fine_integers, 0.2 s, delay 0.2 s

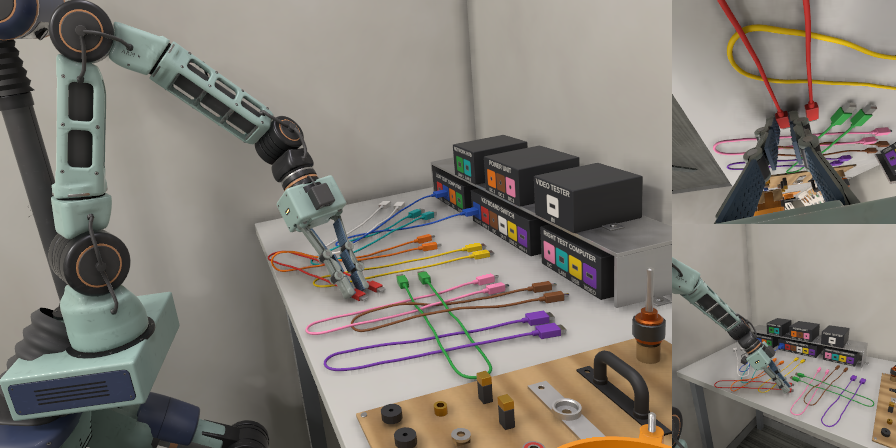R 458 -29 24, 33 -49 -81, 83 55 0, 15. Base. Camera 464 -976 444, -2 95 -32, 99 -3 -14
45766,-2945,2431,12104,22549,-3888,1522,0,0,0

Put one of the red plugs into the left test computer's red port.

45887,-2671,3180,12098,22557,-3888,0,25,6,-1
